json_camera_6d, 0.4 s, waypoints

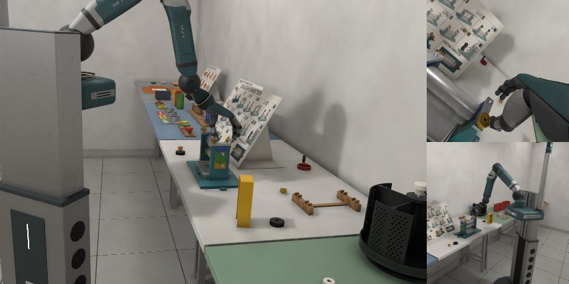R 37 -18 1447, 5 96 29, 97 -11 20, 49, tips 7 22 123, 21 87 126, 4 86 125. Base. Camera 1389, 6 -96 -26
{"arm": {"position": [0.037, -0.018, 1.447], "rotation": [-0.226, -0.272, 0.936, 0.973, -0.108, 0.203], "gripper": 0.049, "thumb": [0.007, 0.022, 0.123], "index": [0.021, 0.087, 0.126], "middle": [0.004, 0.086, 0.125]}, "base": [0.000, 0.000, 0.000]}

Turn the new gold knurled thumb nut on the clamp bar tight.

{"arm": {"position": [0.046, -0.021, 1.471], "rotation": [-0.259, -0.273, 0.927, 0.965, -0.109, 0.238], "gripper": 0.074, "thumb": [0.014, -0.003, 0.123], "index": [0.022, 0.086, 0.125], "middle": [0.004, 0.086, 0.125]}, "base": [0.000, 0.000, 0.001]}
